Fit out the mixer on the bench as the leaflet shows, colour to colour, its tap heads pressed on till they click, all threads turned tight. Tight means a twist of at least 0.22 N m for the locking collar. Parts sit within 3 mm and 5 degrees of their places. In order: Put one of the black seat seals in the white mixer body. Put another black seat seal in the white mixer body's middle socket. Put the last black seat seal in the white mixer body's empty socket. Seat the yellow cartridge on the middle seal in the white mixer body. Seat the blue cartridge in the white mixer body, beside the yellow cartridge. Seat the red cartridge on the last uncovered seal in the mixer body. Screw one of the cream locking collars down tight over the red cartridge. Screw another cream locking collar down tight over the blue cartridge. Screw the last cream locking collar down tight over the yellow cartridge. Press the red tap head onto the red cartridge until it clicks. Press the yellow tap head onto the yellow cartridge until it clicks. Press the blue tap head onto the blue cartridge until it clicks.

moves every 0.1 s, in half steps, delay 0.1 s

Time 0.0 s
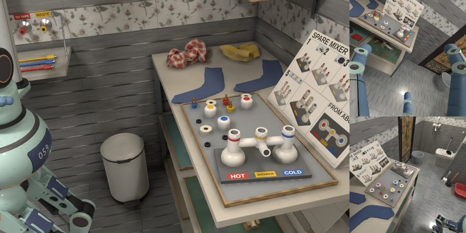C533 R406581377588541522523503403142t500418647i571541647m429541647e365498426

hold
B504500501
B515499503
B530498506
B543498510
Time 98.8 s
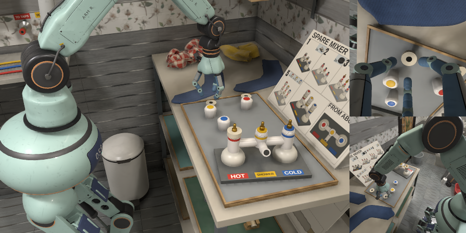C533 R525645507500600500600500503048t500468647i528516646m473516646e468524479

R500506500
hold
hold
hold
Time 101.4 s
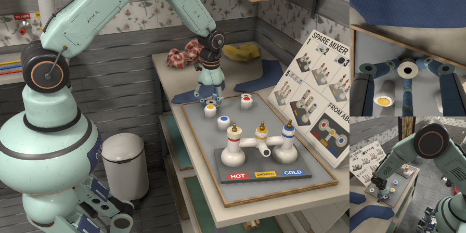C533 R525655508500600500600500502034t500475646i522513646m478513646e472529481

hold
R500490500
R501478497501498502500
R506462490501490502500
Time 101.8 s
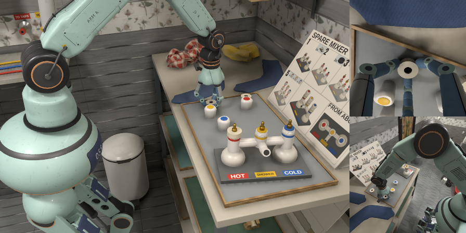C533 R525654508500600500600500502034t500475646i523513646m479513646e471528480

R514446478500478500500
R522438458500460500500
R534438440500442500500
R541444428500432500500
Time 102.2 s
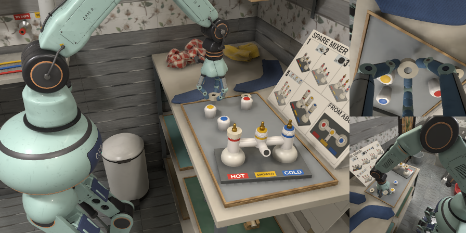C533 R528643503500600500598500520034t500475646i523513646m479513646e468523476

R544450424500426500500
R545456421500422500500i488494495m510493496
R546460419499420498500
R546464419499420498500
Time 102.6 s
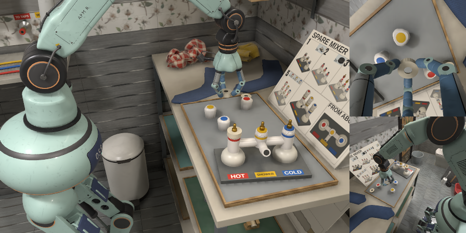C533 R537632486500600501573500568034t500475646i523513646m479513646e468520467

R547464418498420501500
R547468418498418501500
R548470415499416498500
R548472415499418498500i490493496
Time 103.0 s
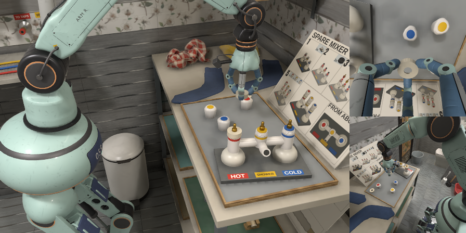C533 R547624468499600500522500598034t500475646i522513646m478513646e471521459

R548472415499416498500
R548476415500416500500
R550478414500416500500
R550482414499416498500
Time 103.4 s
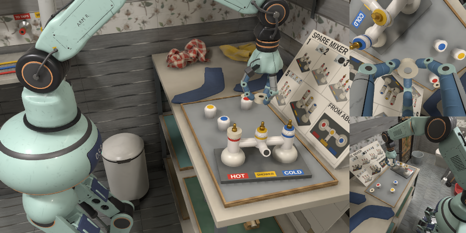C533 R557618449500600500461500592034t500475646i522513646m478513646e476526451

R547486416499418498500
R542494425499426498500
R535504439499440498500
R520512464499464498500
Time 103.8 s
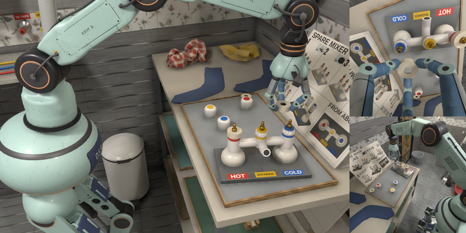C533 R567614431500600500416500554034t500475646i522513646m478513646e483537443

R508516485500484500500
R503512496
R500506500
hold
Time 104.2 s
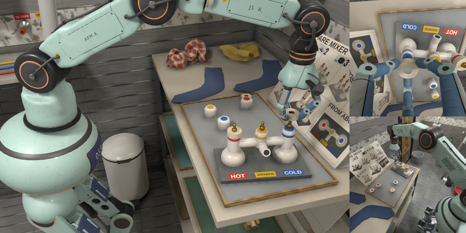C533 R570617426500600500407500538034t500475646i522513646m478513646e485543440

hold
hold
R502508499
R501518497
R501526497i490492495
